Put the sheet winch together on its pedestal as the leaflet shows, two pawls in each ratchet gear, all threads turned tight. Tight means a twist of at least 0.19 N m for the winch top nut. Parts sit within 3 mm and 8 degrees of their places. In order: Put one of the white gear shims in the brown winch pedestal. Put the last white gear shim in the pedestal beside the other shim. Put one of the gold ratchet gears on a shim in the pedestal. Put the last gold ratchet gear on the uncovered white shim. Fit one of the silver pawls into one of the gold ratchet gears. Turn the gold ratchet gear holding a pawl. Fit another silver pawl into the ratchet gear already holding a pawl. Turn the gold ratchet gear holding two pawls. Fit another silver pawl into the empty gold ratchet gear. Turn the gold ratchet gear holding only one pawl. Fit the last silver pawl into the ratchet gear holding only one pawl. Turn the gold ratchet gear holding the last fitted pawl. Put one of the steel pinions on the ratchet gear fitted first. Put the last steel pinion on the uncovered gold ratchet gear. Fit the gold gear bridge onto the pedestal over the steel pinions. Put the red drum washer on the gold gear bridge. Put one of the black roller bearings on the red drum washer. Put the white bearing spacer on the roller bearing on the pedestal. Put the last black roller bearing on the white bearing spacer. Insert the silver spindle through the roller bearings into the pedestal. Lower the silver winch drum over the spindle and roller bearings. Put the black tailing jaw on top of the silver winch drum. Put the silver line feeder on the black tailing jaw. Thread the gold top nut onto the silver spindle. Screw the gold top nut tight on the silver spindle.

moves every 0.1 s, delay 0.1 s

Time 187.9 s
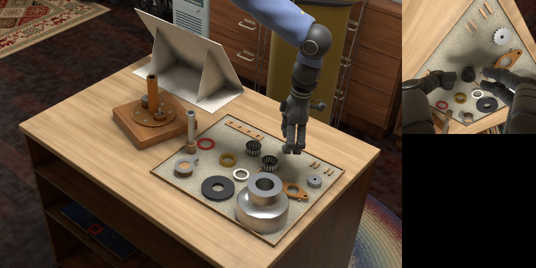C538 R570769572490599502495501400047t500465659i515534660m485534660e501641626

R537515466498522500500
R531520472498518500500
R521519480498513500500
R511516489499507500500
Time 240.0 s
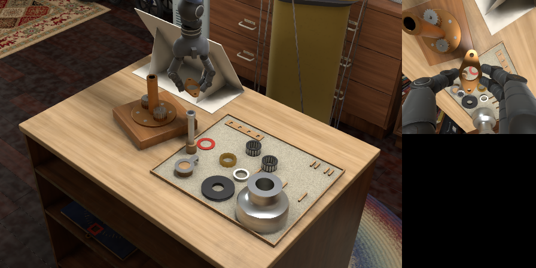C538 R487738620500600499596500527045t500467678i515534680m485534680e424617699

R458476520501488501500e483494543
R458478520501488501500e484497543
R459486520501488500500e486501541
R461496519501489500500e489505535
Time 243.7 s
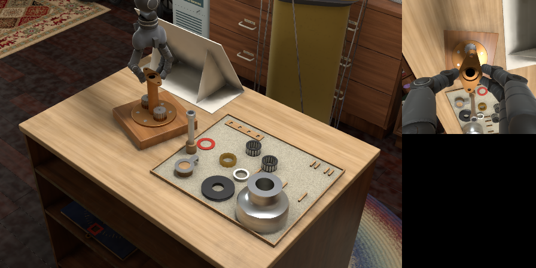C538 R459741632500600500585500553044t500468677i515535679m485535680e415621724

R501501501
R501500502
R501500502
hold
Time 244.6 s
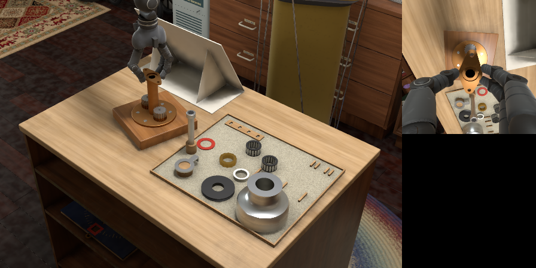C538 R458742633500600500585500553045t500468677i515535680m485535680e414622724

R502501500
hold
hold
hold
R502502500
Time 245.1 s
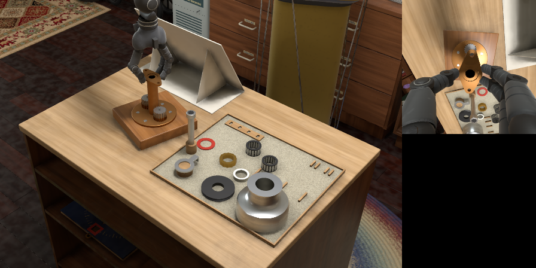C538 R459742633500600500585500553045t500468677i515535680m485535680e414622724

R502507500
R502516501
R502526501
R502534501e501510492
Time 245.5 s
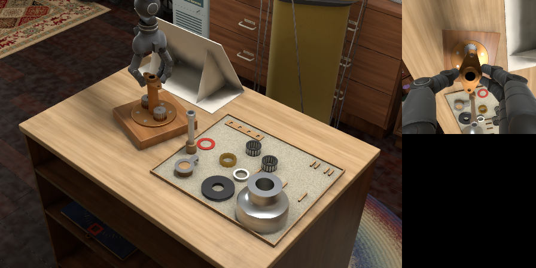C538 R459749633500600500585500553045t500467677i515535680m485535680e415624722

R501537501
R502534501e500519496
R502529501e499522499
R502519502e499516501
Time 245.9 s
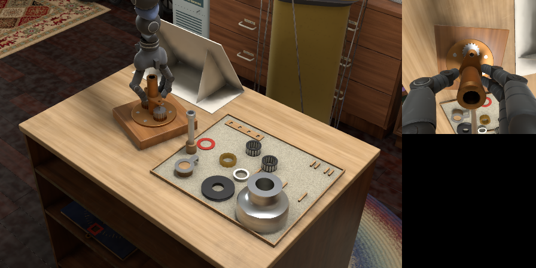C538 R459763633500600501585500553045t500467677i515535680m485535680e415631719

R502510501
R502507501
R502506501
R502505501
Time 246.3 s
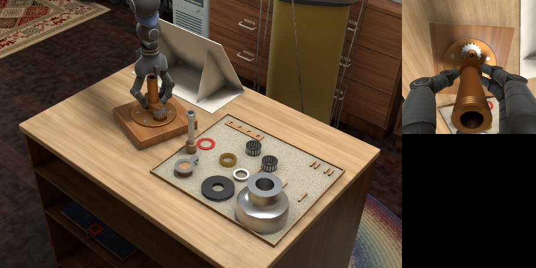C538 R459767633500600500585500553045t500467677i515534680m485534680e415633718

R501504501
hold
hold
Rt500488500i500505500m500505500
Rt500485500i500509500m500509500
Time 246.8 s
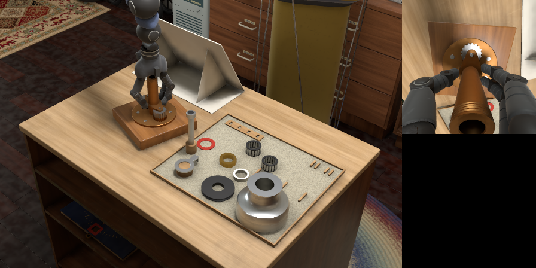C538 R459768633500600500585500553045t500467677i515535680m485535679e415634718

Rt500485500i500512500m500512500
Rt500491499i500507499m500506499
Rt500501499i500500499m500500499
Rt500505500i500496499m500497499
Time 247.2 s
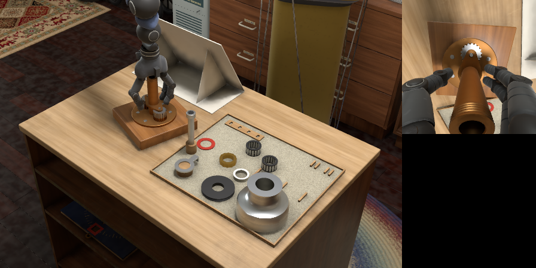C538 R459768633500600500585500553070t500452677i515544679m485544679e415634718

Rt500506500
Rm500498500
hold
hold
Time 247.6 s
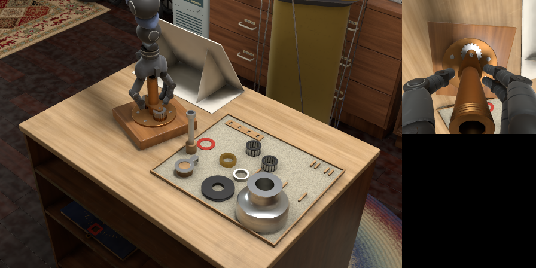C538 R459768633500600500585500553061t500458677i515541678m485541678e415634718

Rt500499492i500501492m500501492
Rm500501492
Rt500500493i500501493m500501493
Rt500502497i500502500m500502500
Rt500506499i500496500m500496500
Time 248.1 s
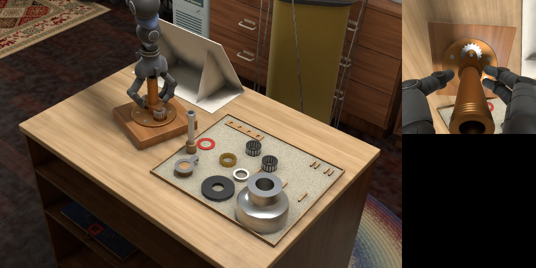C538 R459768633500600500585500553060t500458668i515541671m485541671e415634718

Rt500501497i500498496m500498496
Rt500501502i500497499m500497499
Rt500506500i500495498m500495498
Rt500499499i500502500m500502500
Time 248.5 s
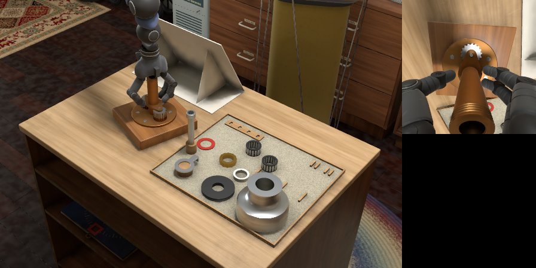C538 R459768633500600500585500553053t500462668i515537669m485537669e415634718

Rt500500499i500499499m500499499
R502499500t500495499i500503498m500503498
R502497500t500499499i500500499m500500499
R501488501t500498499i500502499m500502499
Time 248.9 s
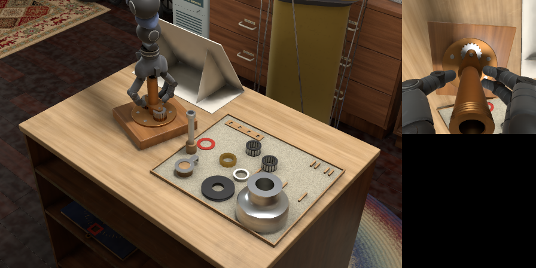C538 R459767633500600500585500553055t500461666i515538667m485538667e415634718

R501475501t500499499
R502461500
R503451500500501500500e498482511
R506447499500503500500e499479509
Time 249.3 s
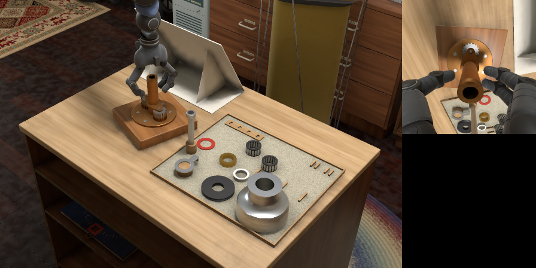C538 R459752633500600499585500552057t500460665i515539667m485539667e414629723

R511448498501506500500e501480503
R520457497501512500500
R533469493501520501500e507480481
R543486490501527501500e512478467
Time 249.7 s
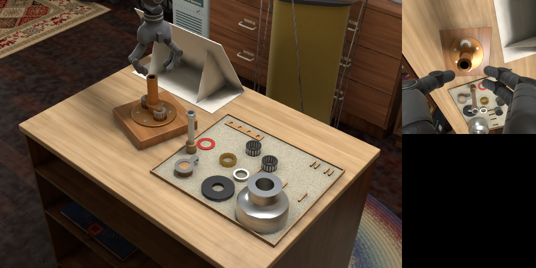C538 R467734631500600499593500536057t500460665i515539667m485539667e415621721

R547504488501531500500e514487461
R546519488500534500500e514502460
R542528487500535500500e514511460
R538532486500535499500e514514463
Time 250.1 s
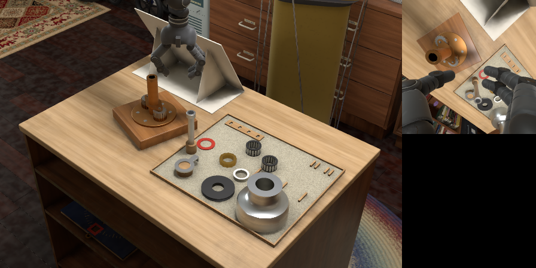C538 R486740625499600500599501488057t500460665i515539667m485539667e422619702

R534534484499534499500e515517464
R530534483499534500500e514519467
R526533482499535500500e514520470
R521534482499535500500e512522475
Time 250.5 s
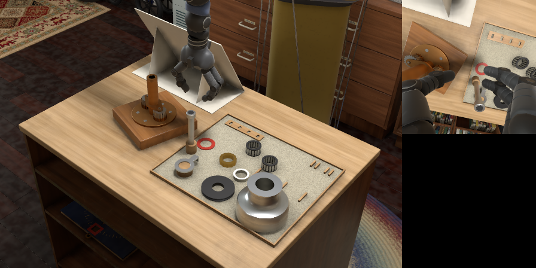C538 R499754618499600501580501440057t500460665i515539667m485539667e429626686

R516533480498535500500e512523478
R512534480498534500500
R508535479498534500500
R504534480499530500500
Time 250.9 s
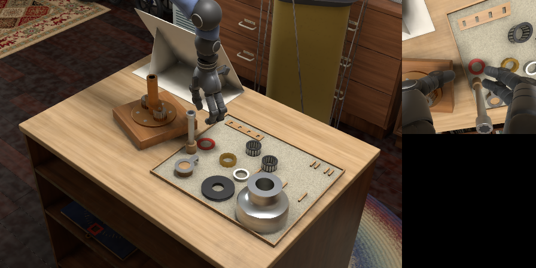C538 R504769608500600501540501408057t500460665i515539667m485539667e436637676

R502535484499524500500e506531493
R500531490499516500500e505527495
R499523495499508500500
R500512499
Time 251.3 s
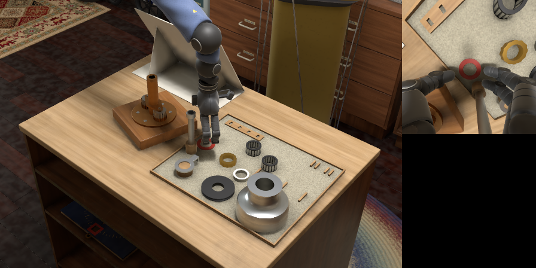C538 R504782603500600501515501401057t500460665i515539667m485539667e439647672

hold
R501501502499500500500
hold
hold
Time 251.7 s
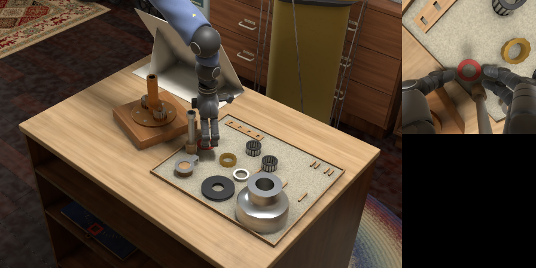C538 R504783603500600500515500401057t500460665i515539667m485539667e438648673

hold
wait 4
R500505500t500501498i500499498m500499498
R500510500
R500514500i500499499
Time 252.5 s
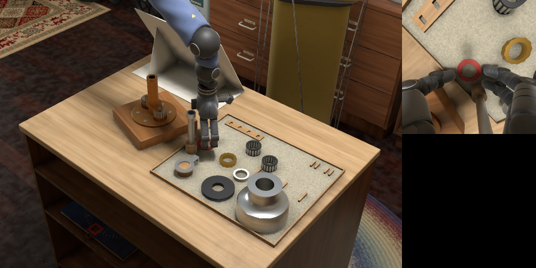C538 R504785603500600500515500401055t500461664i515538666m485538666e439649672

R501514500
R501510500
R501506500t500500501
hold
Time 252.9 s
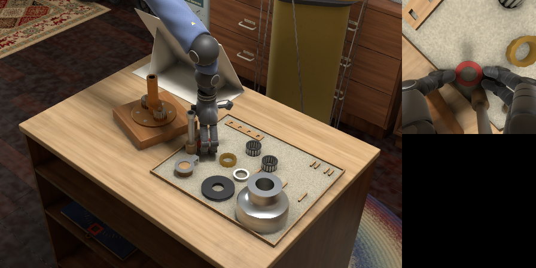C538 R504789603500600500515500401054t500461663i515538665m485538665e439652672

hold
R501504501t500502498i500496495m500496495
R501505501t500512495i500488495m500488495
R501505501
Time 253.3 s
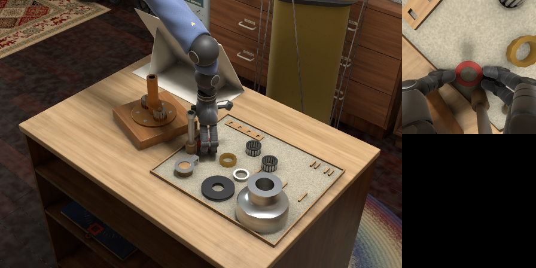C538 R504790603500600501515501401047t500463661i515533661m485533661e440653672

Rm500497499
Rt500499502i500497498m500497498
Rt500503501i500495497m500495497
Rt500506500i500493497m500494497
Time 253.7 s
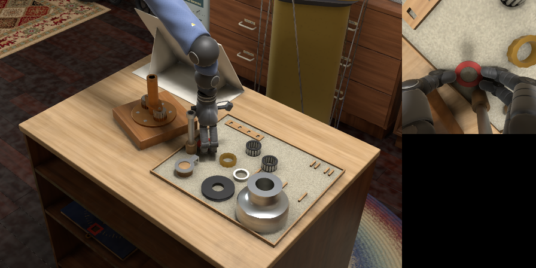C538 R504790603500600501515501401048t500462662i515532661m485532661e440653672

hold
Ri500494498
R501502501
R501499501
R501490502e497493503
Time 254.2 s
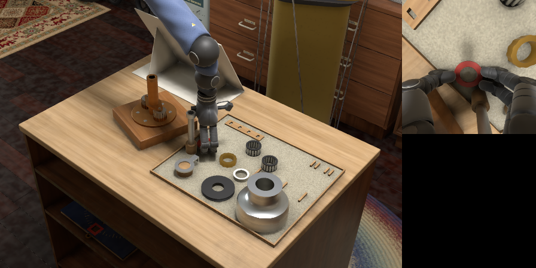C538 R504790603500600501515501401048t500462663i515532661m485532660e440652671

R502479504e496486503
R502465506e492480508
R502457508t500508497i500495498m500496499e490477511
R501451508e491473510
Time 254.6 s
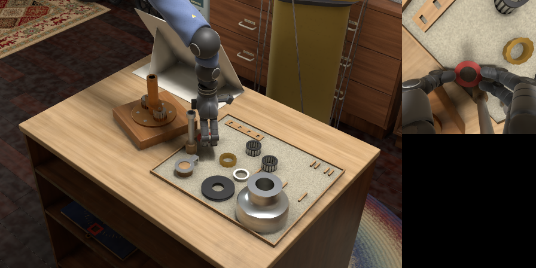C538 R504779604500600500515500401047t500462664i515531661m485531660e436644675

R501450509e491473511
R498451513e489475516
R495455518e487477520
R487464526e484481527
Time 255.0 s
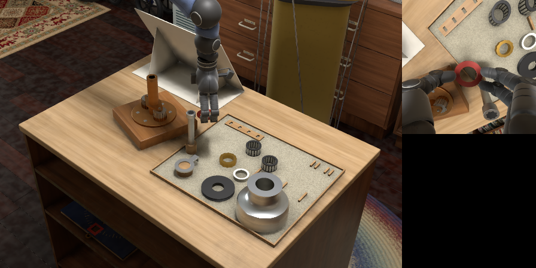C538 R503758609500600499515499401047t500462663i515532661m485532660e431634682

R480470529
R470477531
R463480528
R459484524
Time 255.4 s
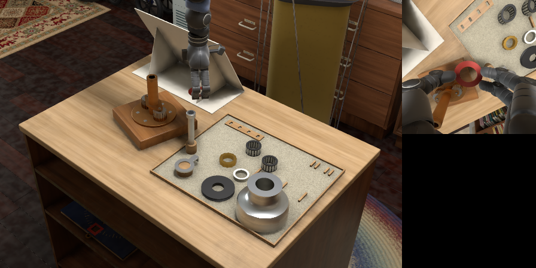C538 R492746621500600499515499401047t500462663i515532661m485532660e422629700

R456486520e483495544
R454488517e486496541
R454491515e487498540
R458497512501501501500e491493531
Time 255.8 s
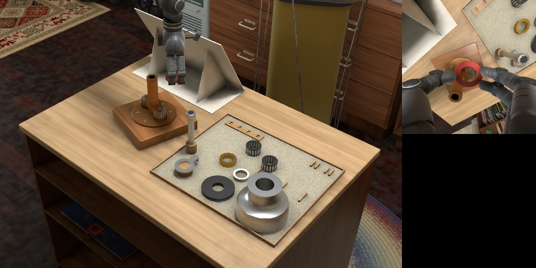C538 R473740630501600500515500401047t500462663i515532661m485532660e415628718

R465502509e495493521
R478504505e497496513
R490505503t500509496i500495499m500497500
R497504502
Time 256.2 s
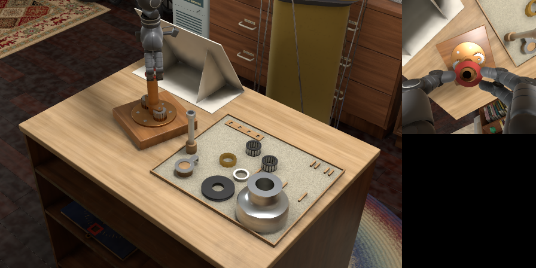C538 R460741633501600500514500401047t500462663i515532661m485532660e414626724

R500501501
hold
hold
hold
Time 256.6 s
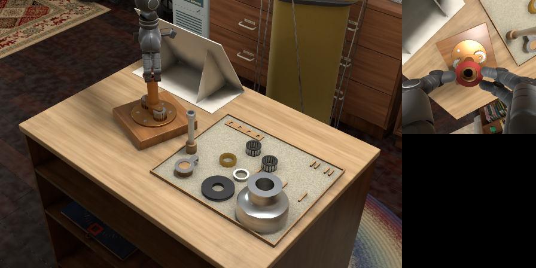C538 R459741633500600500514500401047t500463663i515533662m485533661e414626725

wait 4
R501504502
R501507502
R501506502
R501503501
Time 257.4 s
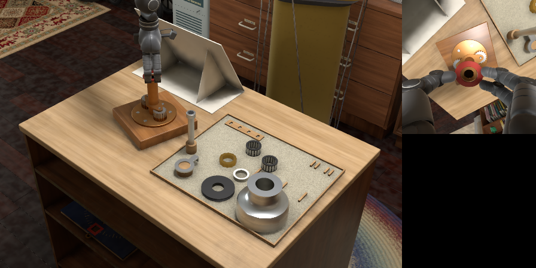C538 R459743633500600501514501401047t500463663i515533662m485533661e414627724

R501502501
R501502501
R502503501
hold
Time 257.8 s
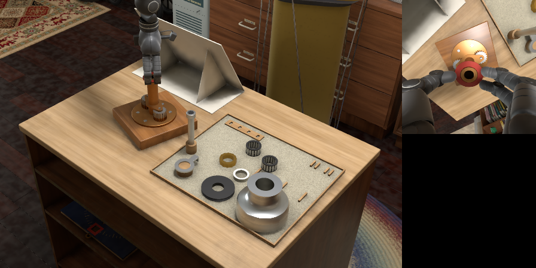C538 R459744633500600500514501401047t500463663i515533662m485533661e414627724

R501501500
hold
hold
hold
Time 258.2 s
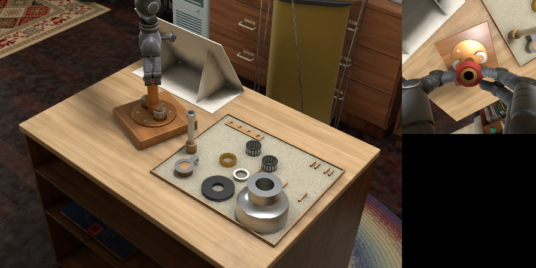C538 R459745633500600500514500401047t500463663i515533662m485533661e414627724

R501511501
R501523501
R501537501
R502545501e501515492
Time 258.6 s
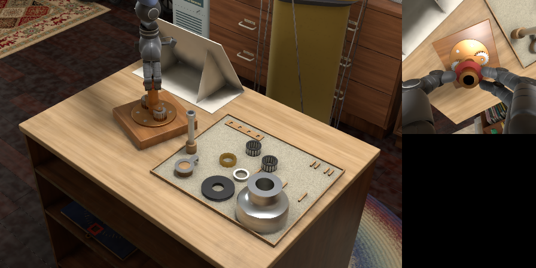C538 R459754633500600501514501401047t500463663i515533662m485533661e414631722

R502543502e502513491
R502534501e501511494
R501520501
R501509502
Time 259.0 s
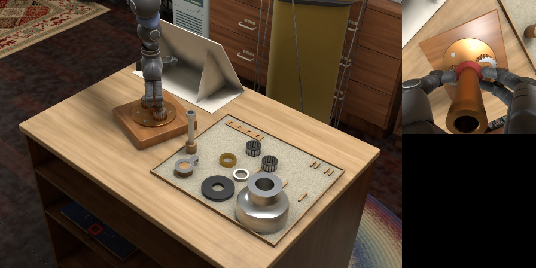C538 R459768633500600501514501401047t500463662i515533661m485533661e415635718

hold
R501503501
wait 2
Rt500504499i500497499m500497499
Rt500501500i500500501m500500501
Rt500499502i500502503m500502503
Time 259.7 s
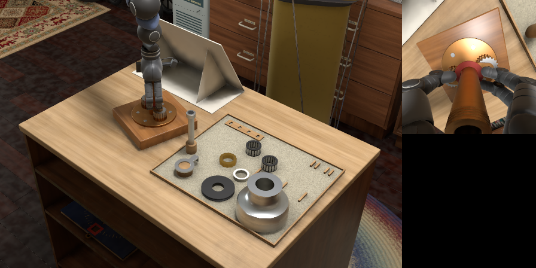C538 R459769633500600500514500401048t500463662i515533661m485533662e415636719

Rt500497505i500502504m500502504
Rt500495507i500504507m500501504
Rt500489512i500511514m500510513
Rt500483513i500519516m500516514
Rt500484510i500523514m500512509
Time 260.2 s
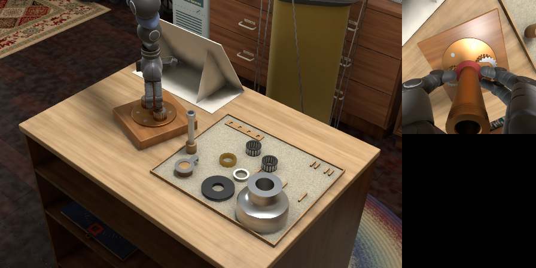C538 R459767633500600500514500401050t500463668i515530669m485540672e415635719

Rt500483507i500528511m500506503
Rt500484504i500533508
Rt500488500i500537506
Ri500540504
